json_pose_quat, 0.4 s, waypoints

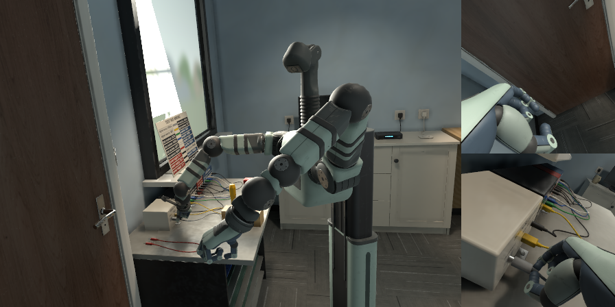R 529 -449 40, 39 -18 -90, -56 -83 -7, 0, tips 14 30 90, 16 44 91, 5 37 53, -8 36 47. L 477 382 306, -3 -17 -99, -99 16 0, 13, tips 14 -21 91, 14 -58 92, 6 -37 62, -8 -34 56. Base. Camera 577 1074 739, -20 -95 -25, -97 23 -8
{"right": {"position": [0.529, -0.449, 0.040], "rotation": [0.030, 0.930, -0.293, 0.219], "gripper": 0.000, "thumb": [0.014, 0.030, 0.090], "index": [0.016, 0.044, 0.091], "middle": [0.005, 0.037, 0.053], "ring": [-0.008, 0.036, 0.047]}, "left": {"position": [0.477, 0.382, 0.306], "rotation": [0.065, 0.645, -0.760, 0.055], "gripper": 0.013, "thumb": [0.014, -0.021, 0.091], "index": [0.014, -0.058, 0.092], "middle": [0.006, -0.037, 0.062], "ring": [-0.008, -0.034, 0.056]}, "base": [0.000, 0.000, 0.000]}

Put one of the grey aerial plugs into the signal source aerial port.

{"right": {"position": [0.535, -0.452, 0.043], "rotation": [0.034, 0.928, -0.291, 0.231], "thumb": [0.016, 0.040, 0.085], "index": [0.018, 0.035, 0.086], "middle": [0.005, 0.037, 0.054]}, "left": {"gripper": 0.014, "middle": [0.006, -0.036, 0.062], "ring": [-0.009, -0.034, 0.056]}}
